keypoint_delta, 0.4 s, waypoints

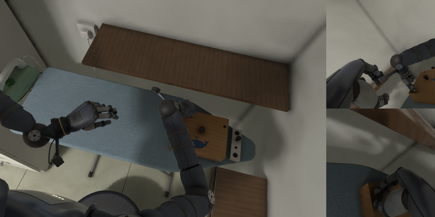R 137 871 435, 0 100 1, 80 0 61, 10, tips 13 33 124, 23 57 125, 4 57 125, -10 43 56, -22 42 50. L -133 684 317, 66 67 34, -59 74 -31, 24, tips 15 -27 124, 23 -67 125, 7 -66 125, -10 -40 66, -21 -39 60. Base. Camera 1833, 6 88 47, 100 -7 0

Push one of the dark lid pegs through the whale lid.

R501499500507500504492500493t505527489i498484493m501488494r500500500l500500500 L501500501502497500496504498t500500500i500500500m500500500r500500500l500500500 B500500500
